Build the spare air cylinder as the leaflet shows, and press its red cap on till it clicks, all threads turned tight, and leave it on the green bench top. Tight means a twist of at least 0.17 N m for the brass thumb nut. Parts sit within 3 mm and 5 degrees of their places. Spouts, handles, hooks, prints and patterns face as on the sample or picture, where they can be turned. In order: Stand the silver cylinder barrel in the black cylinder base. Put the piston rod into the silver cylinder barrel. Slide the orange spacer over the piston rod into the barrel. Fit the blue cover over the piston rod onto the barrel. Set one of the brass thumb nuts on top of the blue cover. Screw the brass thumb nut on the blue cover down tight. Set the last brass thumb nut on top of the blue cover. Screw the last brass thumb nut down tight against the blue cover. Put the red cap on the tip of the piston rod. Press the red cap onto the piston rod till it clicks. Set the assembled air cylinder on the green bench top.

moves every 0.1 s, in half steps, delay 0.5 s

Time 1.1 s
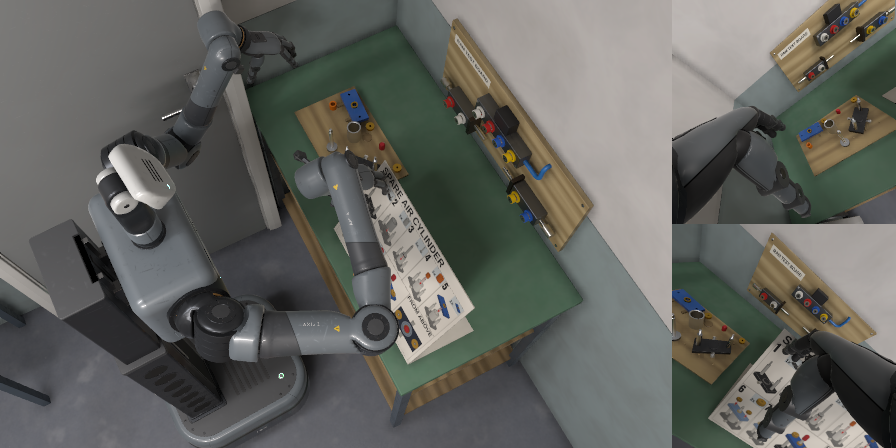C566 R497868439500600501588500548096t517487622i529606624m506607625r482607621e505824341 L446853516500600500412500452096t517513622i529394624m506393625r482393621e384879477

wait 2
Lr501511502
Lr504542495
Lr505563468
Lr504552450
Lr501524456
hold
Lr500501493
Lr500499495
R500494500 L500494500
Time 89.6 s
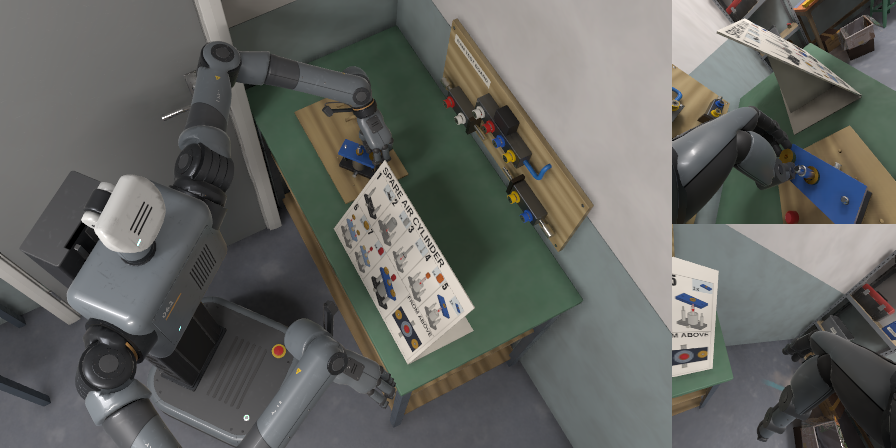C566 R500860327500600500591500459096t517487622i529606624m506607625r482607621e427816261 L509908484500600499444500583018t517470623i525435624m506436624r487459565e420819494

L502502499501606502500t502479492i499512496m500509496
L502502499501614502500t502482494i499510497m500508497r500499497e599522481
L502500499501614502500t502484495i499509497m500506497
L499502498501614502500t502486496i499508498m500506498
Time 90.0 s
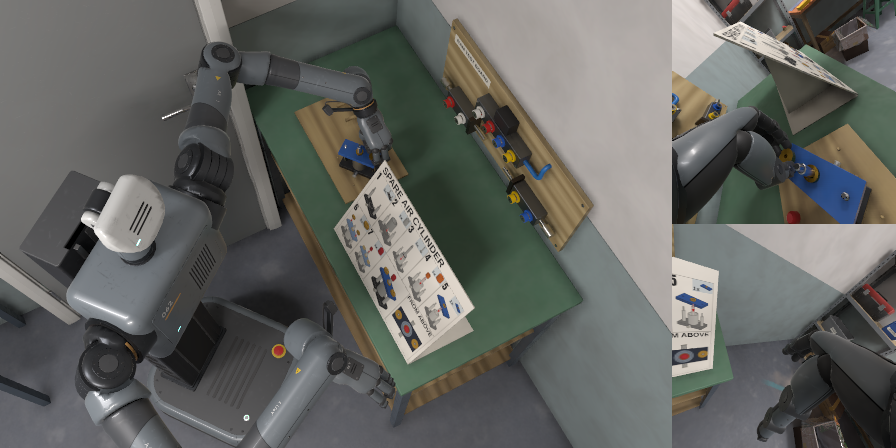C566 R500860327500600500591500459096t517487622i529606624m506607625r482607621e427816261 L509908484500600500450500587016t517468623i525435624m506437624r487460561e421820494

L499502498501616502500m500505498r500499499
L499502498501616502500t502486496i499507498e552502480
L500502497501596502500t501493498i500504499m500502499
L499502498501562502500t499500500i500501500m500501500r500501500
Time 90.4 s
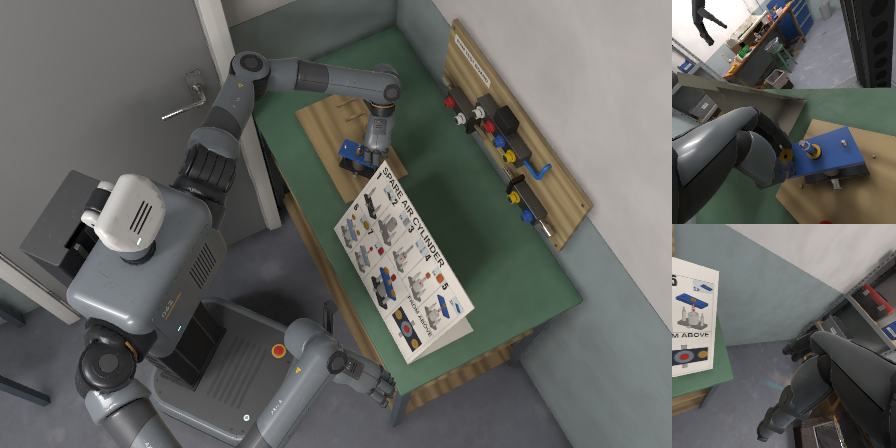C566 R500860327500600500591500459096t517487622i529606624m506607625r482607621e427816261 L509908484500600500524500597016t517469623i525436624m506437623r487459558e437826491

Lt500501500i500499500m500499500
L497500500500498500500t500501500i500499500m500498500
L500500500500462500500t500501500i500498500m500497500
L498498501500420500500t500502500i500497500m500497500
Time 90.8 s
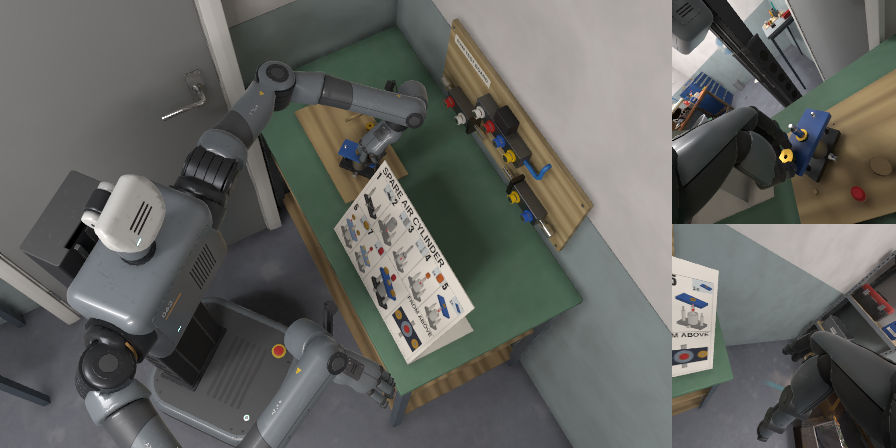C566 R500860327500600500591500459096t517487622i529606624m506607625r482607621e427816261 L510907484500600500588500547017t517469623i525435624m506437623r487458557e451828486

L497496502500394500500
L498496501499386498500t500503500i500499500m500498500r500500502
L498498501499384498500i500499500m500498501r500501505e433480526
L498498501499386498500m500498501r500500507
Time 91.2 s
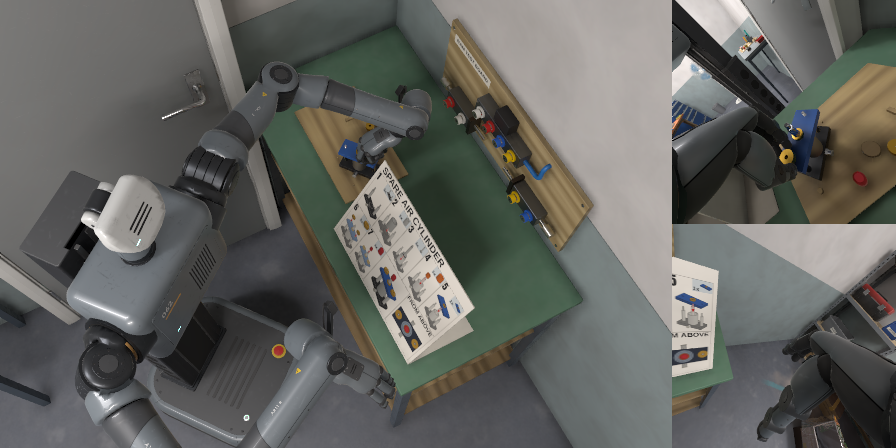C566 R500860327500600500591500459096t517487622i529606624m506607625r482607621e427816261 L510907484500600500594500535021t517472623i525434625m506436623r487459557e453828486

L498498501499386498500r500501506
L498500501499386498500m500499500r500500505e404474517
L498500501499406498500t500496500i500505500m500505500
L499500498499442498500m500505500
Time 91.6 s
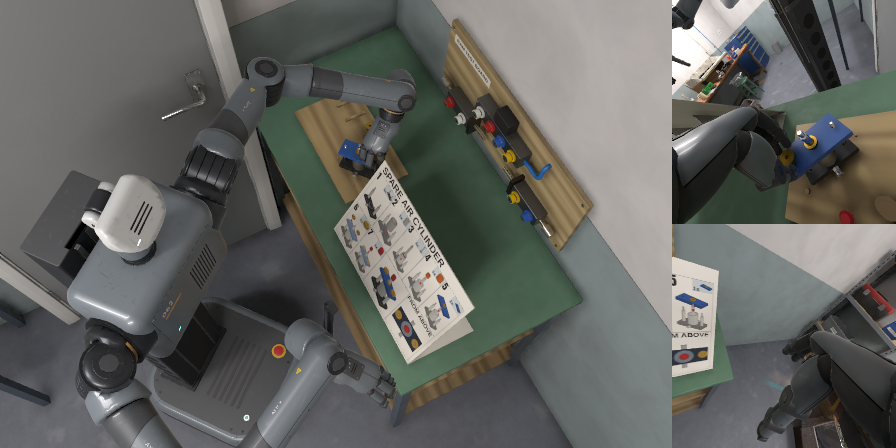C566 R500860327500600500591500459096t517487622i529606624m506607625r482607621e427816261 L509907484500600500542500591026t517474623i525431625m506433623r487459558e445827489

L499502498t500496500e473504500
L500502500499502498500t500501500i500501500m500501500e490522497
L501502502500536500500t500494499i500504499m500503499r500500499
L500504500501578502500t501486496i499507498m500507497r500500497
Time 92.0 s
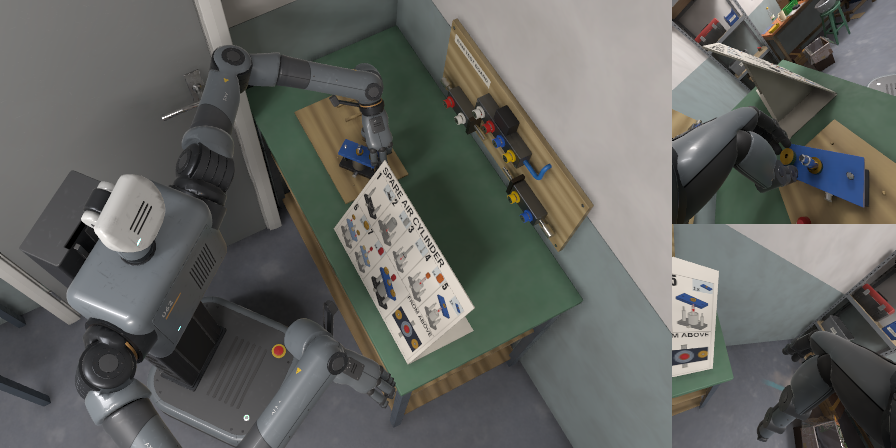C566 R500860327500600500591500459096t517487622i529606624m506607625r482607621e427816261 L509907484499600501461499592028t517475623i526431625m506431624r487460566e427822494

L502504499501606502500i499508498
L502502499500614500500t501486495i499508497m500507497r500500497e600516482
L502500499500614500500t502485495i499509497r500500497
L502500499501614502500t502483494i499509497m500507497e583500475
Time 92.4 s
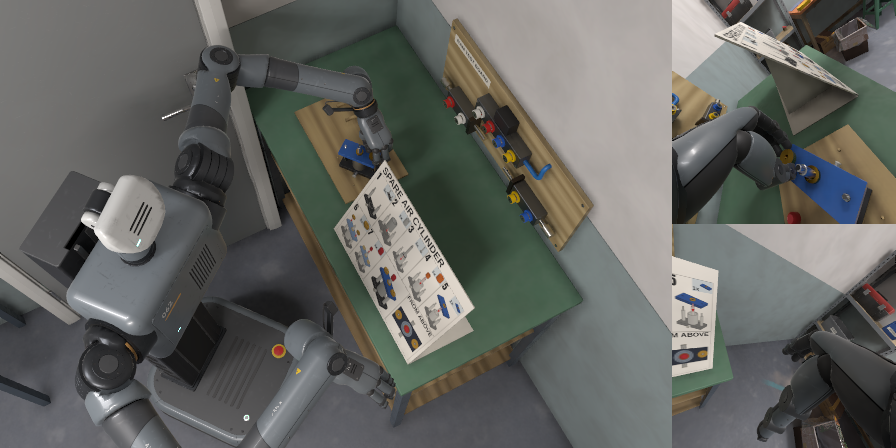C566 R500860326500600501591500459096t517487622i529606623m506607625r482607621e427816261 L509907484500600500450500587021t517472623i525434625m506435625r487460566e420822494

L499500498503614500500t502479493i499511497m500509497r500500497
L499502498503614500500
L499502498501596502500t501489497i500506499m500504499r500500499
L499500498501562502500t501500500i500499500m500500499r500500502
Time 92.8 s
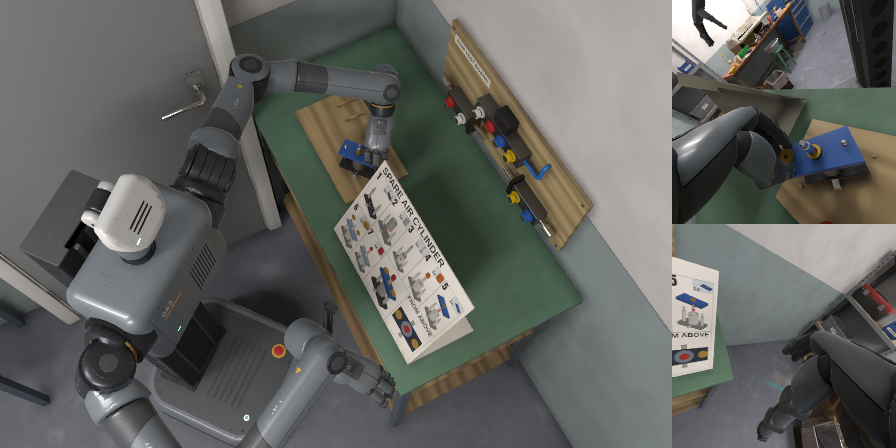C566 R500860327500600500591500459096t517487622i529606624m506607625r482607621e427816261 L509908484501600499524500597016t517469622i525436624m506437623r487460563e436827491

Lt500501500m500499500r500500502
L500500500502496499500t500501500i500498500m500498500
L500498500502460499500t500501500i500498500m500497500
L498498501500420500500t500502500i500498500e480494510
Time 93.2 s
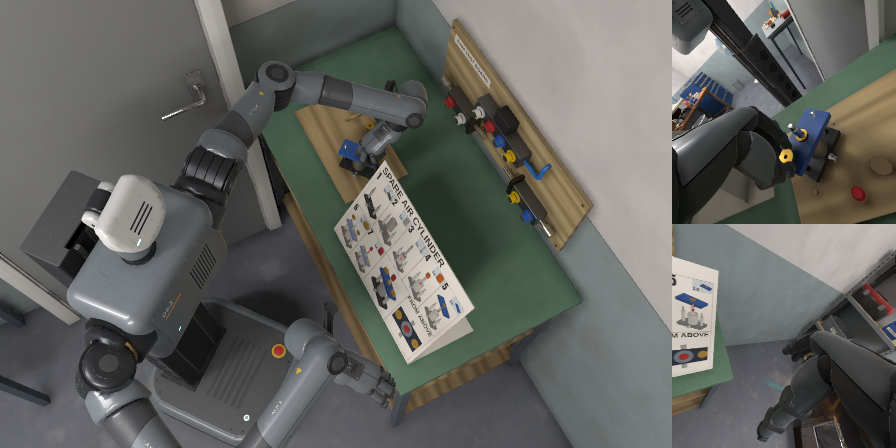C566 R500860326500600500591500459096t517487622i529606624m506607625r482607621e427816261 L510908484500600500588500547016t517469623i525436624m506438624r487460560e451828486

L498498501497394500500
L498498501499386498500
L497498502500384500500t500501500m500498500r500500502
L498498501499384498500t500502500i500499500m500497501r500500503e420480525
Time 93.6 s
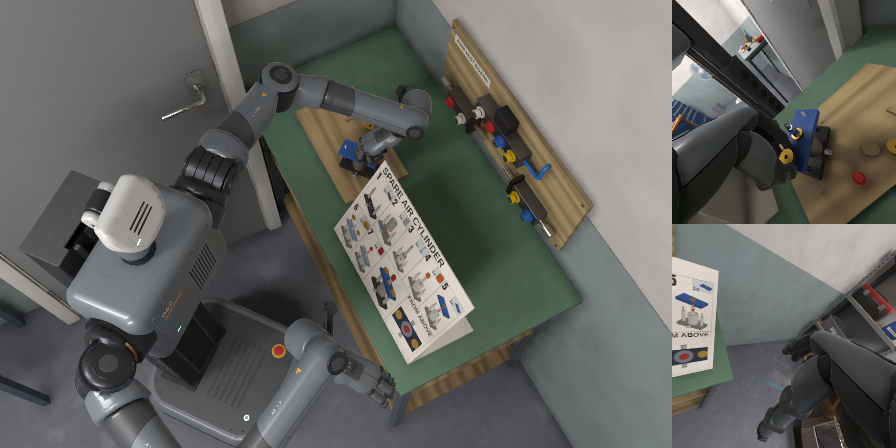C566 R500860327500600500591500459096t517487622i529606624m506607625r482607621e427816261 L510907484500600500593500536020t517471623i525434624m506436624r487460562e453828485

L500498500499386498500r500500504
L497500500499386498500i500499500e402468518
L498500501499406498500t499497500i500504500m500504500r500500502
L500500500498442497500
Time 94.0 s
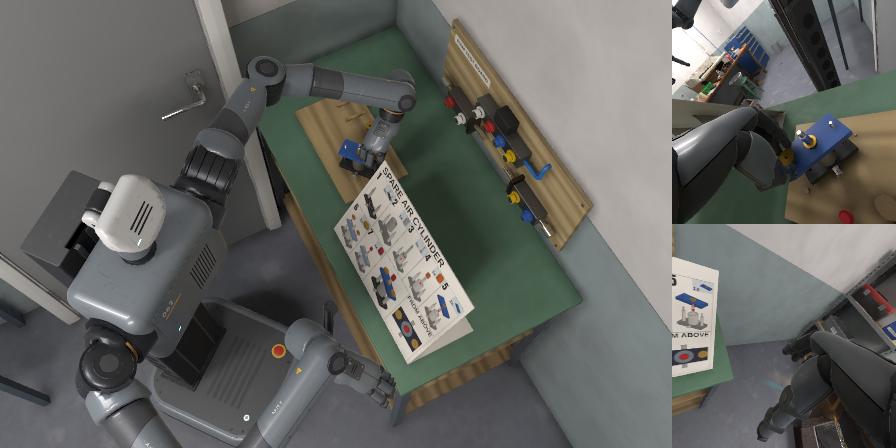C566 R501860327500600500591500459096t517487622i529606624m506607625r482607621e427816261 L509907484500600501542499591024t517473623i525432624m506434623r487460562e445827489

L502500499499472498500i500501500m500505500r500500501e473502500
Lt500497501i500498500
Lt500501501i500501500m500499500
Lt501490498i499507499m500505498r500500498
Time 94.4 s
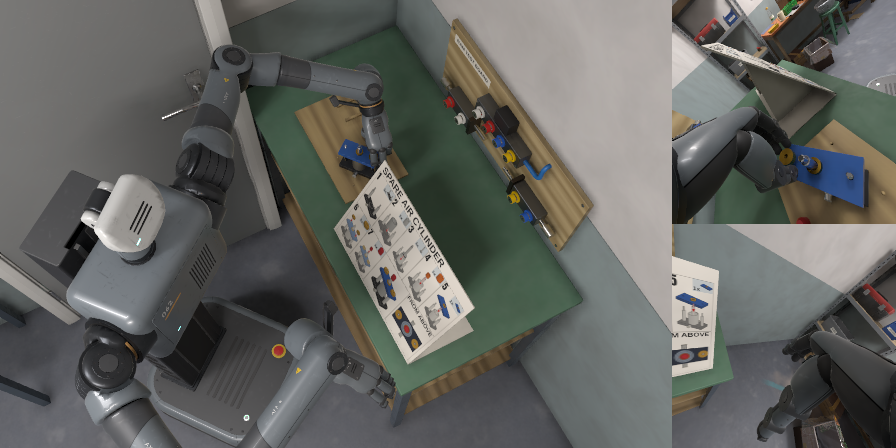C566 R500861327500600500591500459096t517487622i529606624m506607625r482607621e427816261 L509908484499600501461499592027t517475623i525431624m506431624r487460566e427822494

Lt502484495i499510498m500507497r500500497
Lt501490497i499507498m500505498
Lt502490497r500500497
L497500500i499507498m500504498r500500497
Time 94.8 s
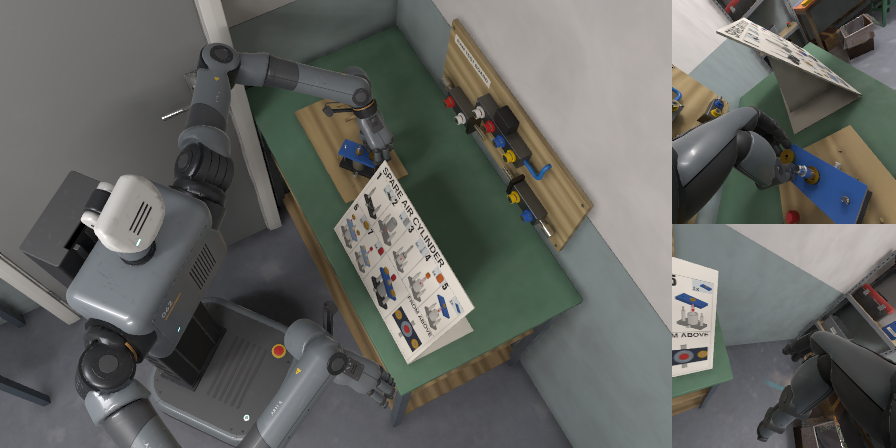C566 R500860326500600500591500459096t517487622i529606624m506607625r482607621e427816261 L509908484500600500444500583021t516472624i525433625m506436625r487460567e420820494

Lr500500497
Lt502488496i499509498m500506498r500500497
Lt502486496i499510498m500507498r500500497
Lt502484495i499511497m500508498
Lr500499498
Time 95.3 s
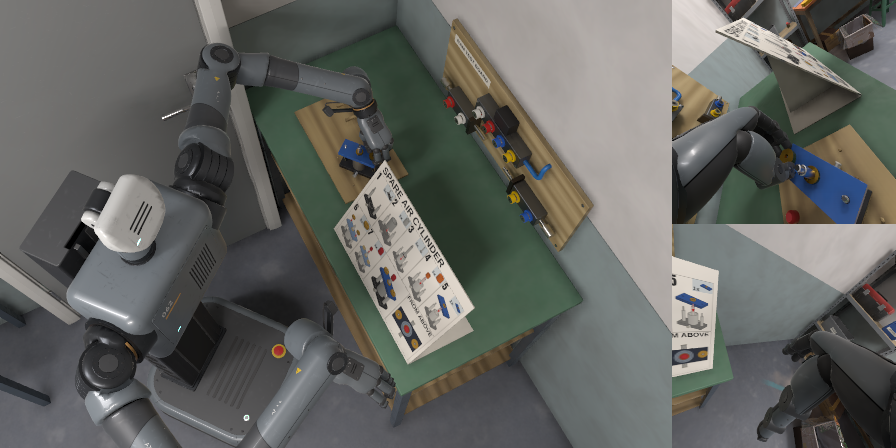C566 R500860327500600500591500459096t517487622i529606624m506607625r482607621e427816261 L509908484500600500444500583017t516470623i525435624m506437624r487460564e420820494

L497500500500506500500t502486496i499510497
L497500500500522500500t502487497i499508498m500506498r500499499
L498500501500558500500t502489497m500505498r500499499
L501502502501594502500t502490497i499507498m500504498r500499499e583526489
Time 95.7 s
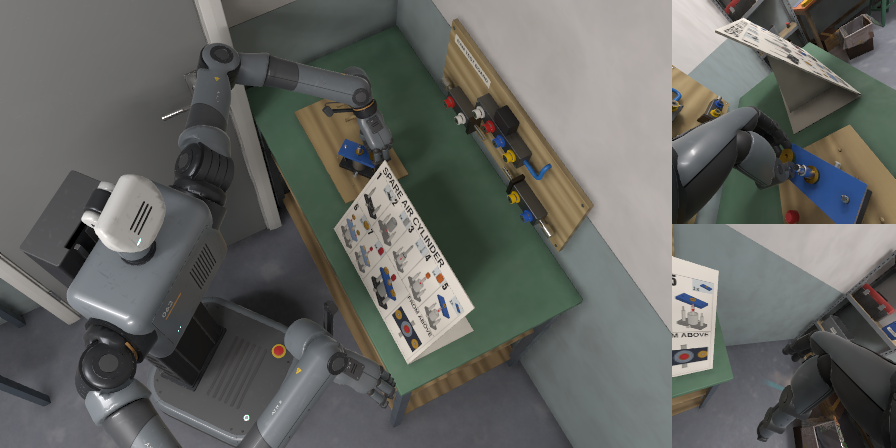C566 R500860327500600500591500459096t517487622i529606624m506607625r482607621e427816261 L509908484500600500444500583017t516469623i525435625m506437624r487460560e420820494

L503502500501610502500t501492498i499507498r500499499
L503502500500614500500t501493498i500506498m500503499
L502502499500614500500t500492498e586512475
L500502500503614500500t500491498
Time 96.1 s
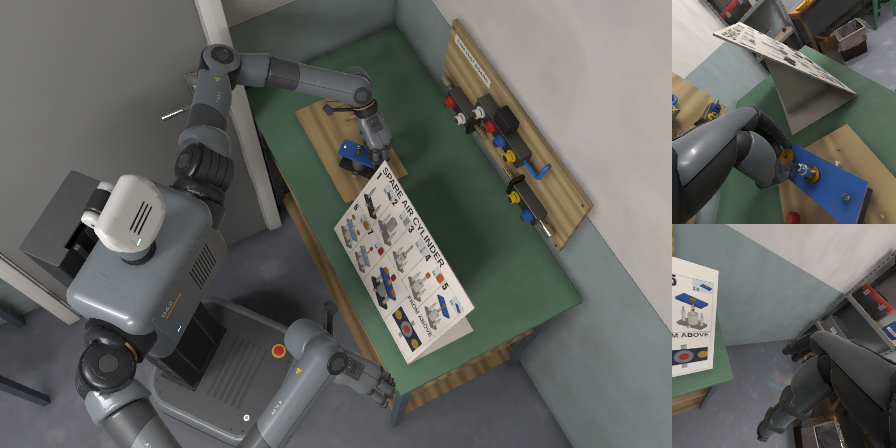C566 R500860327500600500591500459096t517487622i529606624m506607625r482607621e427816261 L509908484500600500450500587016t516470623i525436625m506438624r487459558e421822494

L501502502503614500500t500489497i499507498m500504499
L502502499503610500500t500491498i500506499m500503499
L502502499501578502500t500497500i500502500m500501500
L500502500500542500500t500501500i500499500m500499500
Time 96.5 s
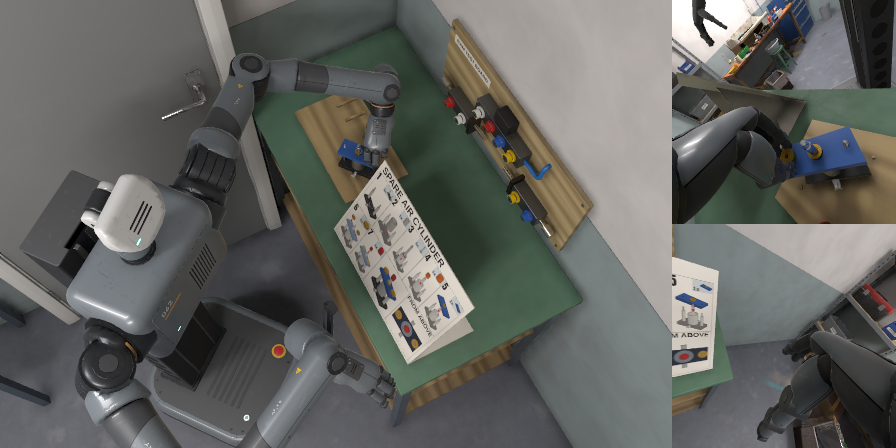C566 R500860327500600500591500459096t517487622i529606624m506607625r482607621e427816261 L509908484500600499524501597017t518470623i525435625m506438624r486457557e439827490

L500500500500510500500t500502500m500499500
L500500500502482499500t499503500i500499500m500498500
L500496500502440499500t500503500i500498500m500498500
L498494501500404500500t500503500i500497500m500497500e470490514
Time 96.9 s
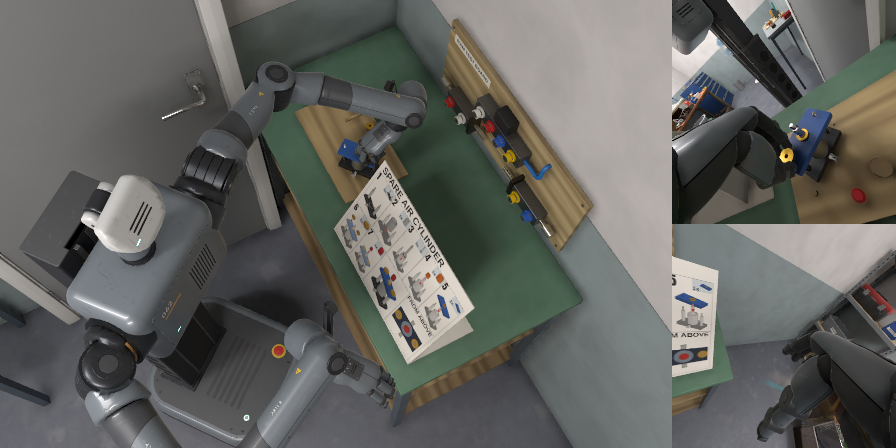C566 R500860326500600500591500459096t517487622i529606624m506607625r482607621e427816261 L509908484500600500589500547017t518470623i525435625m506438624r486457556e451829486

L498492501497388500500
L498492501499386498500m500497500r500501503
L498494501499384498500t499501500r500502506
L500494500499386498500t499501500m500498500r500502507e411478524
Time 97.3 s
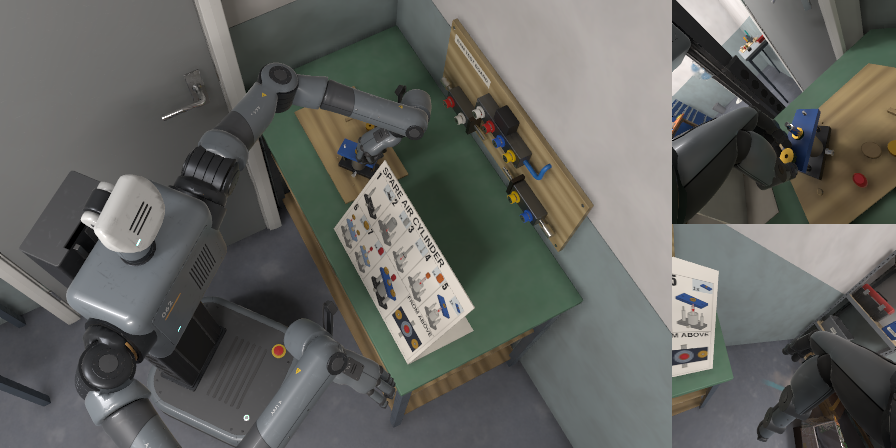C566 R500860327500600500591500459096t517487622i529606624m506607625r482607621e427816261 L509907484500600500593500535021t518472623i525433625m506436624r486457556e452829486

L498494501499386498500r500501506
L498496501499392498500r500500504
L497498500499422498500t500501500r500500503
L499498498499458498500e457506499
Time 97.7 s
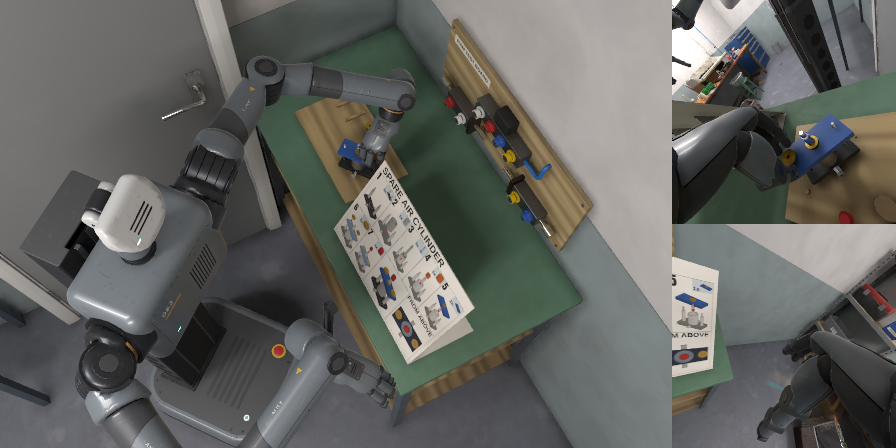C566 R500860327500600501591500459096t517487622i529606624m506607625r482607621e427816261 L509907484500600501542500591026t518475623i526430625m506433624r487458557e443826490

L502500499499484498500
L503502500499496498500
L500502500
hold
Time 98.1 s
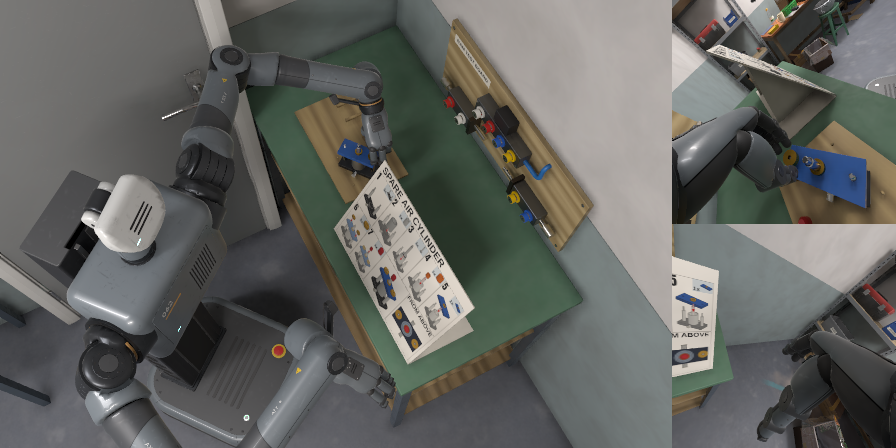C566 R500860327500600500591500459096t517487622i529606624m506607625r482607621e427816261 L509906484499600501461499592028t517475623i526430625m506431624r487460565e423821494

hold
hold
L497500500t500498500i500504500m500502500
Lt500492500i499506500m500508500
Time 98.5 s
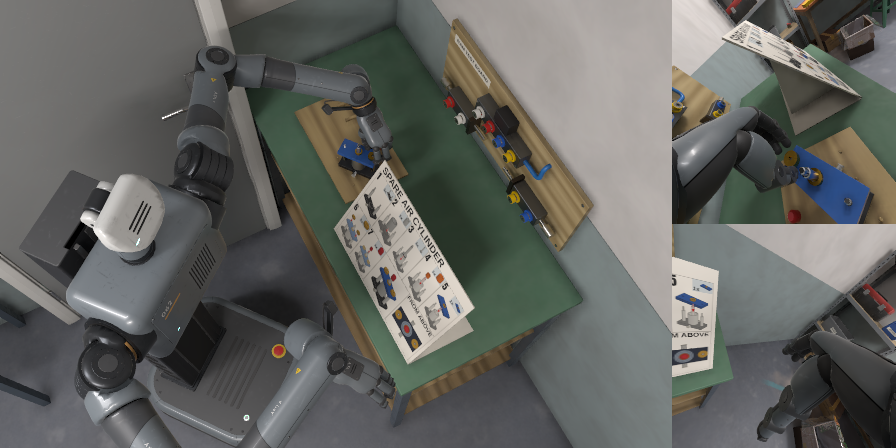C566 R500860327500600500591500459096t517487622i529606624m506607625r482607621e427816261 L509906484500600500444500583029t517476623i526430625m506431624r487460567e418822494

Lt500490500i499506500m500510500
Lt500496500i499506500m500505500
Lt500496500i500505500m500504500
Lt500499499i500503499m500502499
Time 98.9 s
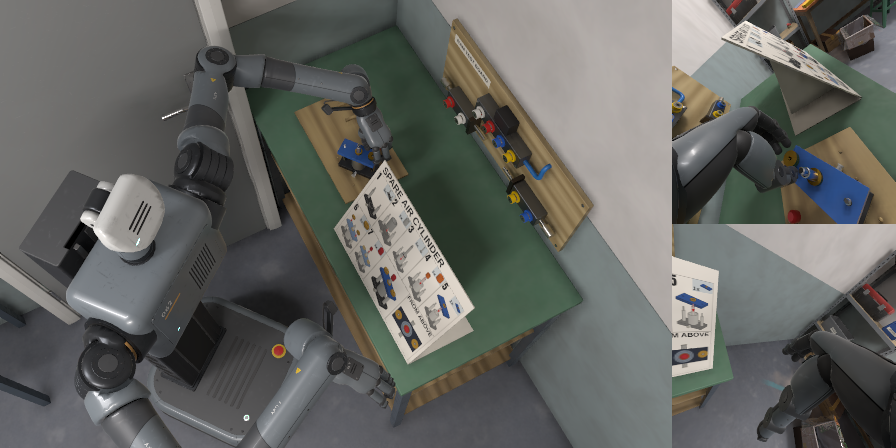C566 R500860327500600500591500459096t517487622i529606624m506607625r482607621e427816261 L509906484500600500444500583029t517476623i526430625m506431624r487460567e418822494

Lt501490497i500506498m500506498r500500498
Lt501488496i500506497m500506497r500500497
Lt500495498i500503499m500504498
L498508501t501494498i500503499m500505498r500500497
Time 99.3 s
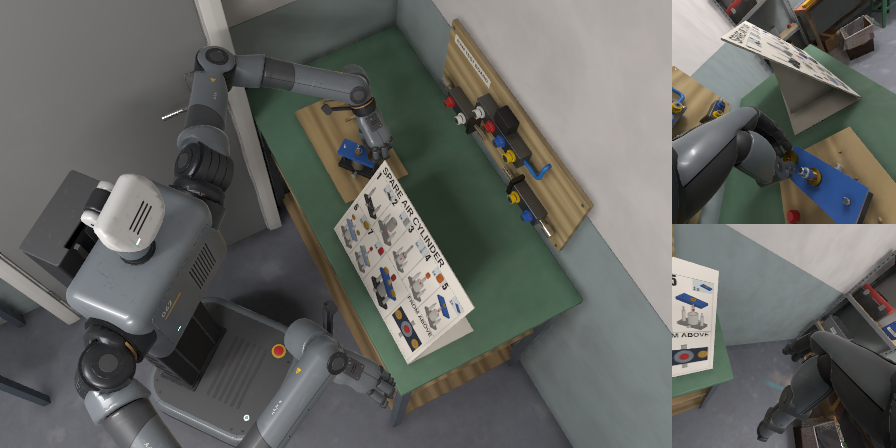C566 R500860327500600500591500459096t517487622i529606624m506607625r482607621e427816261 L508906484500600500444500583014t517468623i525437625m506439625r487460567e417822494

L498514501t501492497m500506497r500500497
L498522501t501488496i500505498m500507497
L497528502t502486495i500506498m500508496r500500497
L497530502501510502500t502483494i500506498m500508496
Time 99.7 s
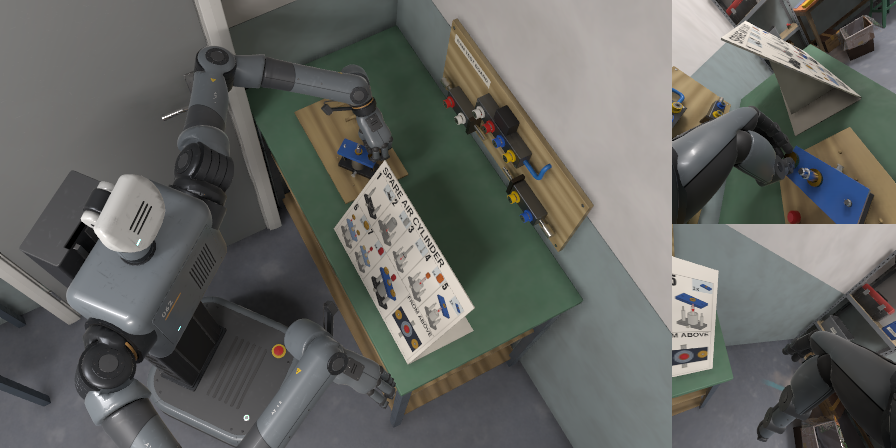C566 R500860326500600500591500459096t517487622i529606624m506607625r482607621e427816261 L509906484500600500444500583006t517463622i525441624m506440625r487460565e417822494

L496532505500526503500t502482493i499507498r500499497
L496532505501560504500t502483493e553524494
L498534504501594504500t502483494i500506498r500499498e583524489
L498534504500610503500e599526483
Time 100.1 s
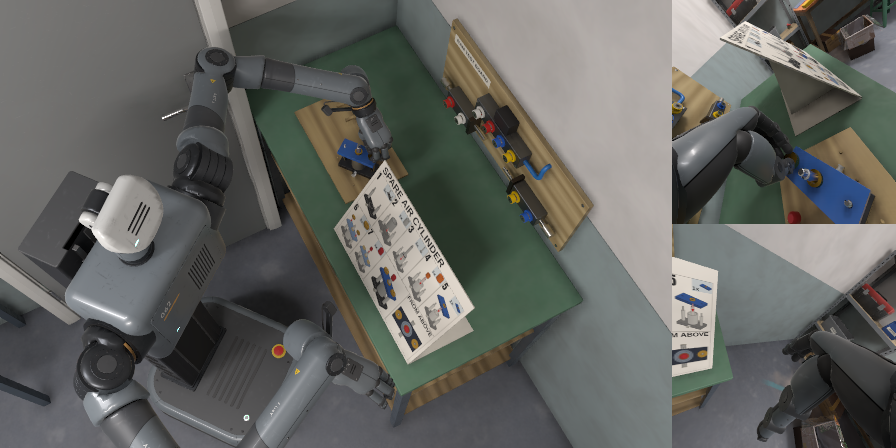C566 R500860326501600501591500459096t517487622i529606624m506607625r482607621e427816261 L509906484501600500444501583006t517464622i524442623m506441624r487460561e418823493

L499534506500614503500
L499534506501614502500t501484494r500499499
L499534506501614502500
L499534506500616503500
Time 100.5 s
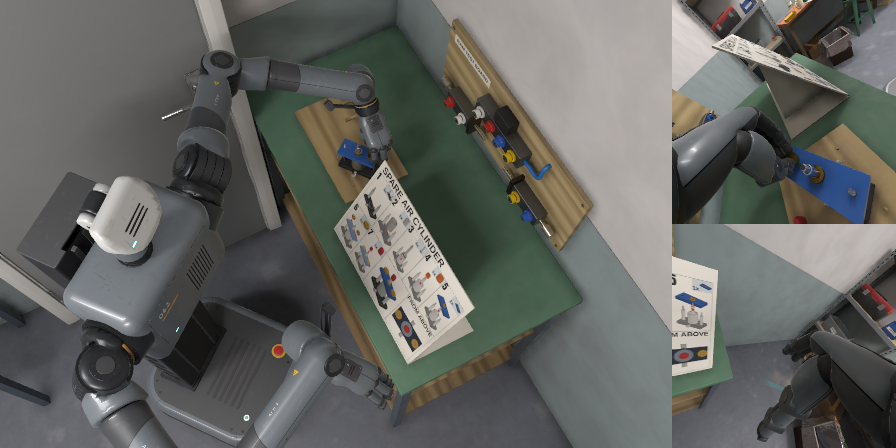C566 R499860326501600501591500459096t517487622i529606624m506607625r482607621e427816261 L509906484501600500464500593006t517464622i524443623m506442624r487459558e424825493

L499534506500610503500
L500534507500580503500
L500534510500546500500e511502495
R507500513 L499534513499522498500
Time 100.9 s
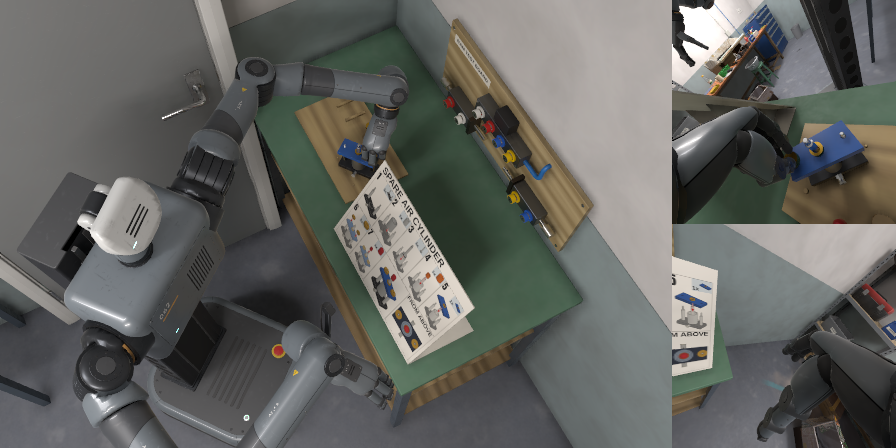C566 R499860326501600501591500459096t517487622i529606624m506607625r482607621e427816261 L509906484501600500544499590006t520464622i525442623m506443623r487458557e443828489

L498534514
hold
Lt501485494
L500534514500498500500m500499501
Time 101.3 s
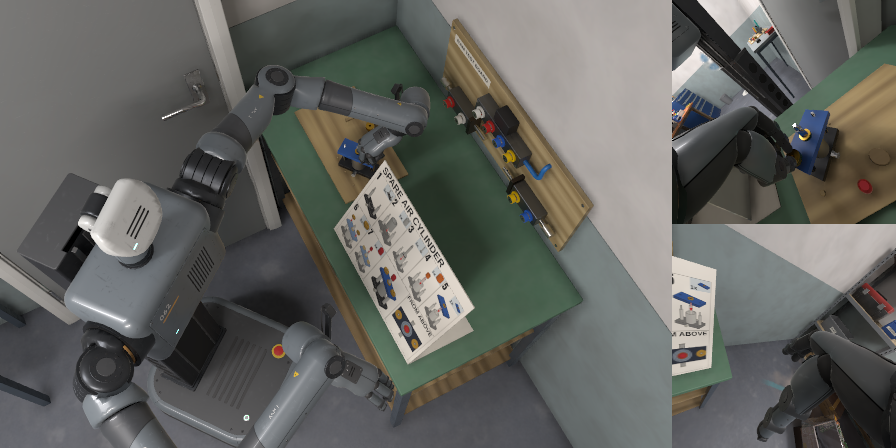C566 R500860325501600501591500459096t517487622i529606624m506607625r482607621e427816261 L509906483500600500593500537002t521463622i525441623m506449620r486457556e452830485

L499528516500480500500
L499522516500462500500t501486495
R506500508 L499514513499466498500
L498504511499480498500
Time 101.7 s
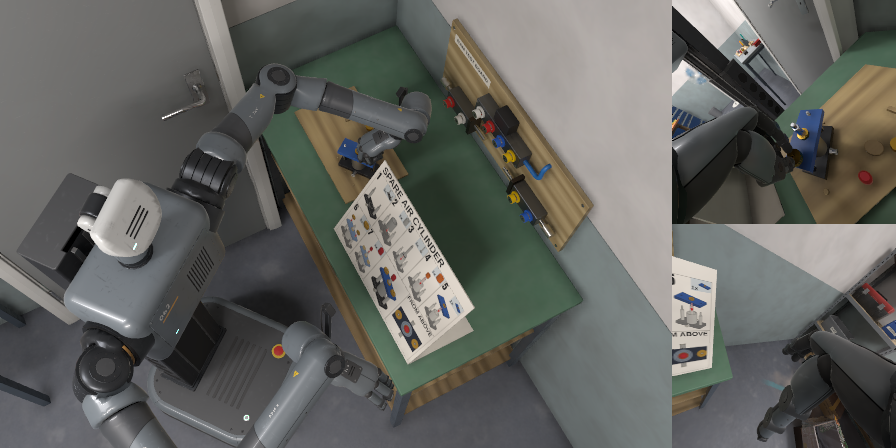C566 R500860326501600501591500459096t517487622i529606624m506607625r482607621e427816261 L509906482500600500596500528001t518463622i525441623m506449620r486457556e453828485

L497496507t504489496i500505499m500499500
L500490503t504491497m500498501
L499488498t503495499i500503500m500497502
R497500495 L499492496i500503499
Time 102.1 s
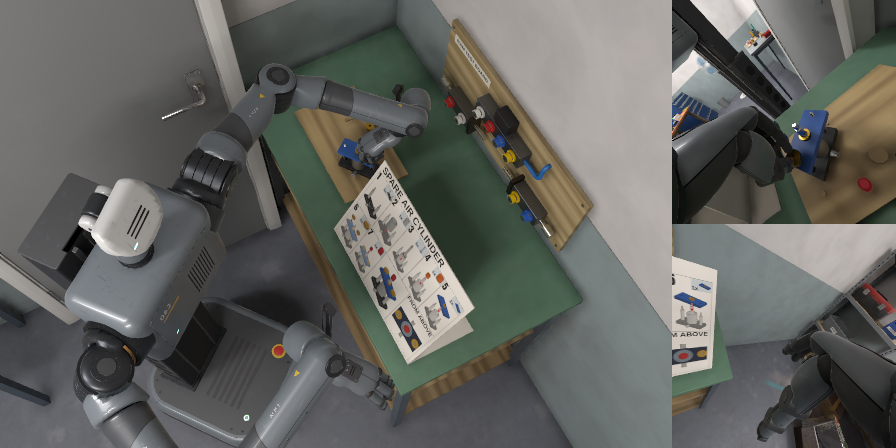C566 R500860326501600501591500459096t517487622i529606624m506607625r482607621e428816261 L509906483499600500591500542001t515462621i525441623m506448621r486457556e452829486

Lt501497499i500504499m500500501
L502500499t500508503i500497501m500495502r500502507
L503502500500496500500i500497502
L501504502500484500500
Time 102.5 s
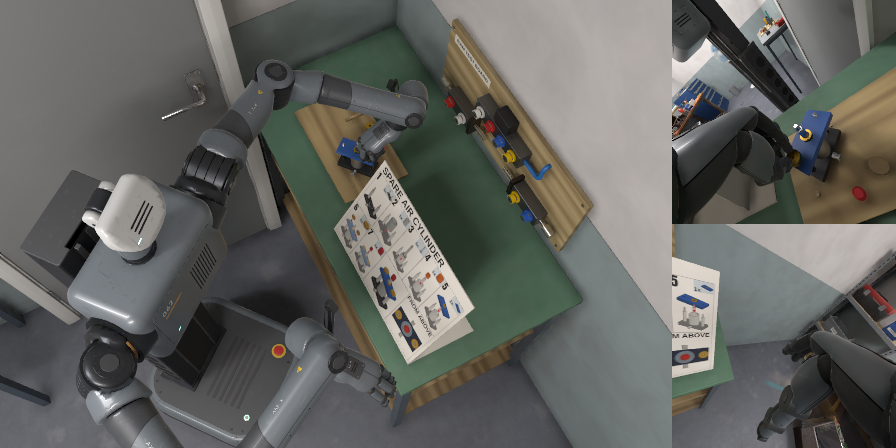C566 R501860327500600500591500460096t517487622i529606624m506607625r482607621e428816261 L509905485500600500587500550001t515461621i525441624m506447621r486457556e450828487

L498506501500466500500r500500505
R498500501 L497504502500442500500
L497502502500422500500r500500503
L498500501499412498500e450488519
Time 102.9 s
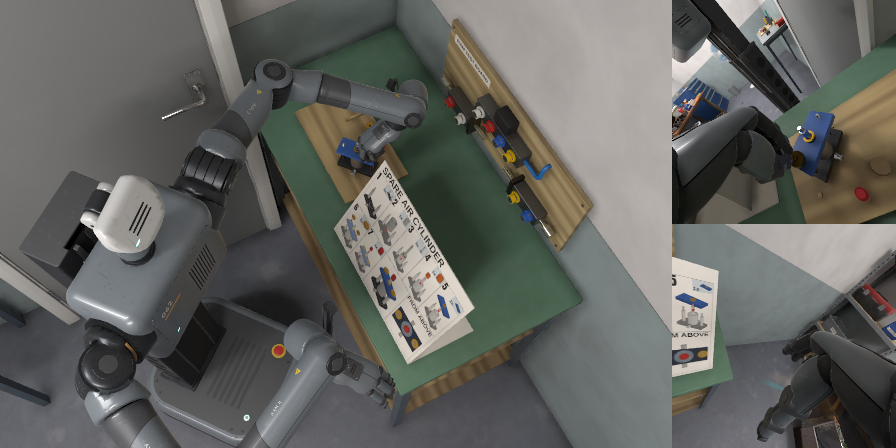C566 R500860326500600501591500459096t517487622i529606624m506607625r482607621e427816261 L509904484500600500587500550000t517458621i524444623m506445623r487458558e450827487

L498500501499410498500
L496500501497410500500
L497500500497410500500
L498500501500410500500e423482513
